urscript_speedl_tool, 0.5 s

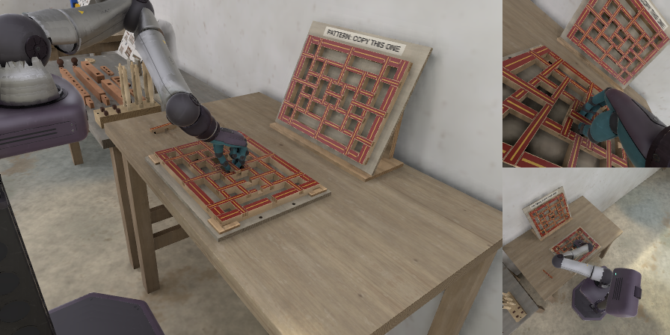R -40 517 905, 10 99 7, 83 -12 54, 9, tips 14 34 124, 24 58 125, 6 59 125, -10 42 56, -22 42 51. Base. Camera 1377, 1 50 87, 100 -3 0

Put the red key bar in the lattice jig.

speedl(in_tool([-0.001, 0.001, 0.013, 0.09, -0.01, 0.00]), a=5)
rq_move(255)
set_thumb([-0.002, -0.002, 0.001])
set_index([0.000, 0.002, 0.001])
set_middle([0.000, 0.000, 0.000])
set_ring([0.000, 0.000, 0.000])
set_little([0.000, 0.000, 0.000])
set_base([0.000, 0.000, 0.000])
